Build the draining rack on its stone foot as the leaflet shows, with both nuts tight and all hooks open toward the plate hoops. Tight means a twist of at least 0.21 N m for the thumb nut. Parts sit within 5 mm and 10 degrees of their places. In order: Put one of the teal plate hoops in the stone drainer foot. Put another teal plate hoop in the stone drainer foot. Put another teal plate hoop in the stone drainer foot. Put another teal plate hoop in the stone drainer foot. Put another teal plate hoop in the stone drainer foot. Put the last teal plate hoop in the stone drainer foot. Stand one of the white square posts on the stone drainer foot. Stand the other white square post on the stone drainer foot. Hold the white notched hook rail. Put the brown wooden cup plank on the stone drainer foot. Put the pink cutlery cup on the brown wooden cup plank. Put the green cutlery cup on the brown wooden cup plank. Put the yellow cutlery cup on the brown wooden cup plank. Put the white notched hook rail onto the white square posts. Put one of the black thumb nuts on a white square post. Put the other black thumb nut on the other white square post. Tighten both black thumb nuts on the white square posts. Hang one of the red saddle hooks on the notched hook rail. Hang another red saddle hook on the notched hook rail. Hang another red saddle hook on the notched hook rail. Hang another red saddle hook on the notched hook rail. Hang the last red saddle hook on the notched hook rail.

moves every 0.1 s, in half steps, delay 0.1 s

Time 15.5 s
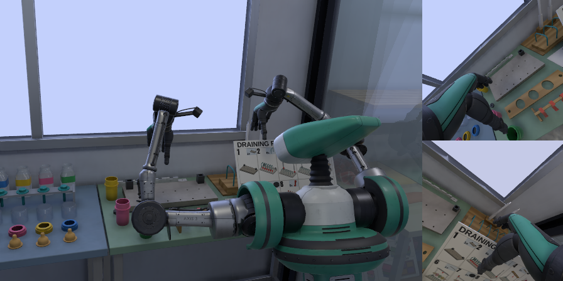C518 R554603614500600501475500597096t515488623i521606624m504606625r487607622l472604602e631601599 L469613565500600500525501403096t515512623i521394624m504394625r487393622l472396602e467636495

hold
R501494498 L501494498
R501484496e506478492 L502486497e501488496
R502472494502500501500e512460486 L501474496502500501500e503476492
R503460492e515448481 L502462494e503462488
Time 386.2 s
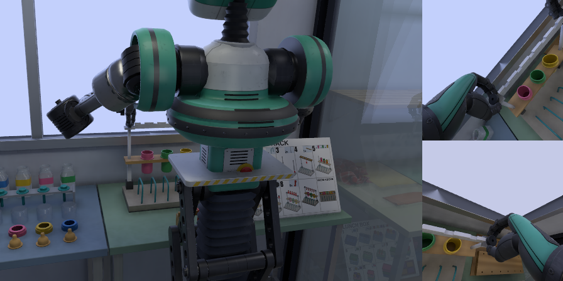C518 R500604646500600501499499600023t510528624i524563625m507568626r490543556l478542551e576572583 L428605621499600500501500400022t519471624i523434625m506433625r490457556l478458551e410573515

R502500501500470500500t500499500i500502500m500502500 L502500501500472500500t500502500i500497500m500498500
R500500500498436499500t500497500i500503500m500504500 L500500500498436499500t500503500i500495500m500497500
R502500499498414499500t502493500i500507500m500505500r500498504l500498504 L502500499498414499500t498506500i500495500m500496500r500502504l500502504
R502500499500408500500t504494500i500507500m500502500r500499504l500499503 L502498501500408500500t497505500i500498500r500501504l500501503
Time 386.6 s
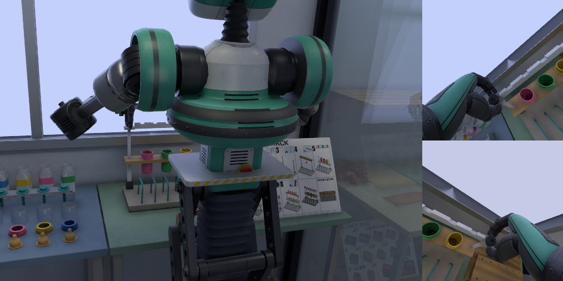C518 R500604646501600501470500595028t511525624i524566625m507571625r490543556l478542551e580571583 L428605621500600500531500405028t519473624i523430625m506431625r490457556l478458551e412574517

R500500500499432502500t503497500r500498507l501498505e535482501 L502498501499434502500r500502507l501502505
R500498500499468502500t502503500i499500500m500498499r500499507l501499506 L500500500499470502500t498499500m500502500r500501507l501501506
Rt501509501i499493501m500493500 Lt498493500i501506500m500508500
Rt501511500i500489500m500489500 Lt499490500i501511500m500510500
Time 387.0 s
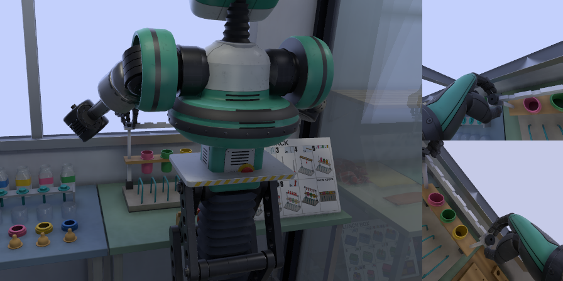C518 R501604647501600501436500576030t514524624i524569625m507570625r490540565l479539559e587568583 L428605621500600500564500423029t515475624i523430625m506431626r490460565l479461559e418577522

Rt501507498i500498499m500496499 Lt500494499i500503500m500503499
R500500500499502502500t502519494i499493497m499491496r500500497l500500498 Lt501494498i499500499m500502498r500500498l500500499
R500500500t503530488i498488496m499487494 L502500501t501489498i499503499m500506498r500500497l500500498
R498498499500500500500t504533486i498483495m499483493r500500497l501500497 Lt500490498i499506499m499508498l500500497
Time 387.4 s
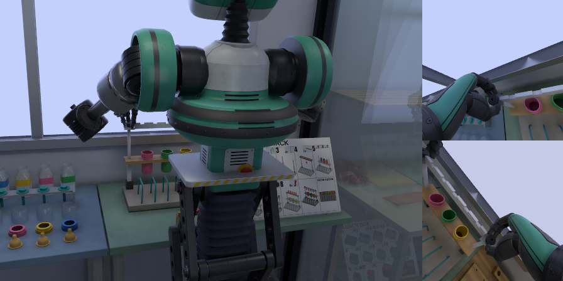C518 R501604646500600501436500577020t515530624i524566625m506566625r490540564l479539558e587568583 L428605621499600500564501423023t515471624i523434625m507433625r490460565l479461559e418577522

Rr500500497 Lt500490498m499509498r500499498
Rt504532486i497483494l501501498 Lt501488497m499509497r500499498l500499498
Rr500500497l500500498 Lt501486497m500509497
Rt503530487i497485495m500485494r500500497l500500498 Lt501485496i500505499r500500498
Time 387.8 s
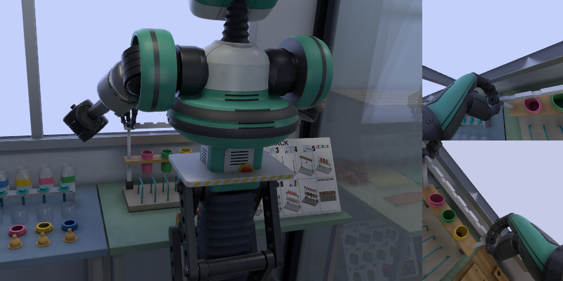C518 R500604646501600501436500577019t515531624i524565625m506565625r490540561l479540556e587568583 L428605621499600500564501423021t515471624i523436625m506434626r490459562l478460556e418577522

R500498500500518500500t503529488l500500498 L500500500500518500500t501484495m500510496l501500499e484492490
R500498500502542501500t503528489i498486495m500486494r500501497l500501498 L500500500500544500500t501483495i499506498m499511496
R499498498502558501500t504527489l500501498 L499498498500558500500t501482494i499508497m499513495r500499498l500500498
R499498498500564500500t505526490i498488496m499486494 L499498498501562498500t501481494l500499498
